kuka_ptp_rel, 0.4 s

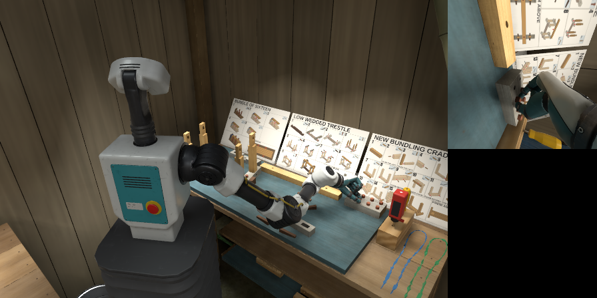R joints 17 39 60 -14 -48 6, 443 -702 74, -23 -70 -68, 95 -31 -1, 2, tips 15 34 124, 16 58 125, 7 44 64, -10 41 57, -22 41 52. Torso joints 422. Base. Camera -786 -415 960, 86 20 -47, 19 -98 -7

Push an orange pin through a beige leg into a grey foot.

PTP_REL {A1 -0.47, A2 0.75, A3 2.23, A4 1.27, A5 -1.79, A6 -0.71}
GRIP(0.0)
SET_middle({middle_x 0.1, middle_y 1.1, middle_z -0.5})
SET_ring({ring_x 0.3, ring_y 1.2, ring_z -1.0})
SET_little({little_x -0.3, little_y 0.9, little_z -0.7})
